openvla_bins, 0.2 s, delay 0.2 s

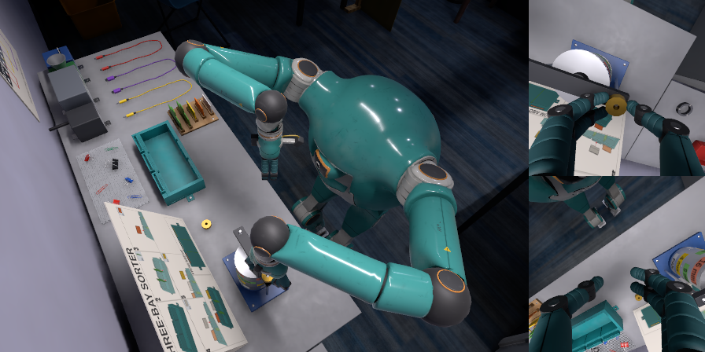R 12 -27 953, -1 53 85, 1 85 -53, 37, tips 0 -27 146, 12 27 147, -12 27 147. L 9 236 819, 0 54 84, 76 55 -35, 23, tips 0 21 145, 12 -19 145, -12 -19 145. Base. Camera 1007, 0 -54 -84

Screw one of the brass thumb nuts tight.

128 128 128 128 128 128 75 128 128 128 128 128 128 128 128 128 128 128 128 128 128 128 14 128 120 125 128 134 126 128 132 126 128 128 128
